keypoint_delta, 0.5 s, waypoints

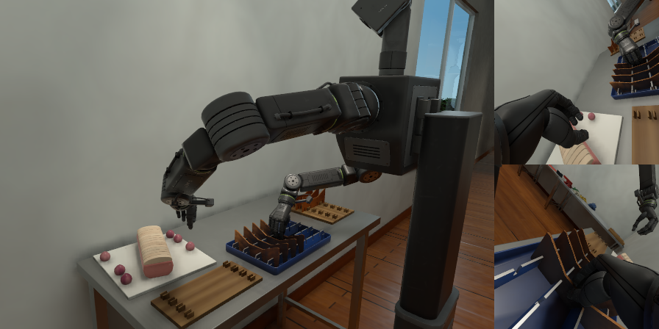R 135 527 1122, -4 100 -7, -51 -8 -86, 0, tips 13 34 104, 17 47 106, 3 45 105, -11 42 102, -24 40 92. L -155 377 884, -1 97 26, 3 26 -97, 16, tips 13 -25 105, 18 -54 105, 4 -54 105, -11 -54 102, -24 -55 92. Base. Camera 572, 0 23 97, 100 -2 0

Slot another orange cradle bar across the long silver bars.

R500502500502500504498499496t500497500i500502500m500503500r500503500l500503500 L500500500500499504500501496t500501500i500500500m500500500r500500500l500500500 B500500500
